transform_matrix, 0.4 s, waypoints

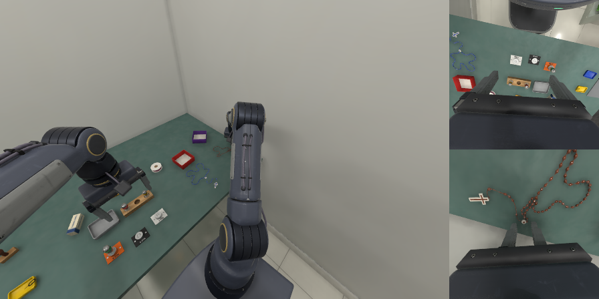R 401 -659 25, 8 -18 -98, 93 38 0, 30. L 373 -62 242, 0 0 -100, 0 100 0, 110. Camera 22 -67 658, 44 -57 -70, -79 -61 0
right matrix: -0.372 0.925 0.078 0.401 0.907 0.380 -0.183 -0.659 -0.199 0.003 -0.980 0.025; gripper: 0.030
left matrix: -1.000 0.000 -0.001 0.373 0.000 1.000 0.001 -0.062 0.001 0.001 -1.000 0.242; gripper: 0.110

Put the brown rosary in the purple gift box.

right matrix: -0.371 0.925 0.078 0.401 0.907 0.379 -0.183 -0.658 -0.199 0.003 -0.980 0.014
left matrix: -1.000 0.000 0.000 0.373 0.000 1.000 0.000 -0.062 0.000 0.000 -1.000 0.242
